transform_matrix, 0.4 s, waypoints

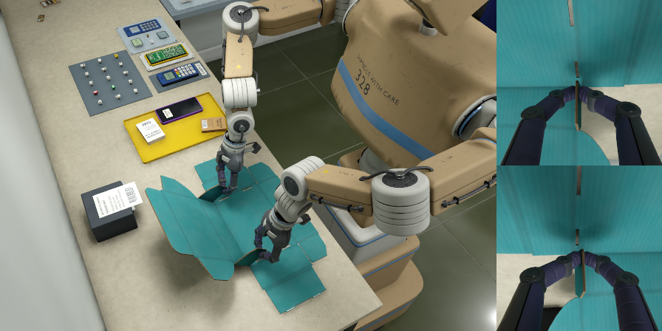R 470 -105 55, 25 9 -96, -3 100 8, 0, tips 0 -4 145, 0 9 146. L 467 116 55, 25 -8 -97, 1 100 -8, 0, tips 0 5 144, 0 -8 146. Base. Camera 747 568 1053, -29 -56 -78, -90 44 2
right matrix: -0.969 -0.026 0.247 0.470 -0.004 0.996 0.088 -0.105 -0.249 0.084 -0.965 0.055; gripper: 0.000; thumb: 0.000 -0.004 0.145; index: 0.000 0.009 0.146
left matrix: -0.969 0.009 0.248 0.467 -0.012 0.996 -0.084 0.116 -0.248 -0.084 -0.965 0.055; gripper: 0.000; thumb: 0.000 0.005 0.144; index: 0.000 -0.008 0.146
base: 0.000 0.000 0.000

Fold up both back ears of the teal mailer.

right matrix: -0.970 -0.034 0.241 0.469 -0.012 0.996 0.091 -0.106 -0.243 0.085 -0.966 0.056; thumb: 0.000 0.015 0.133; index: 0.000 -0.023 0.126
left matrix: -0.970 0.010 0.243 0.467 -0.011 0.997 -0.082 0.116 -0.243 -0.083 -0.966 0.056; thumb: 0.000 -0.014 0.133; index: 0.000 0.025 0.126
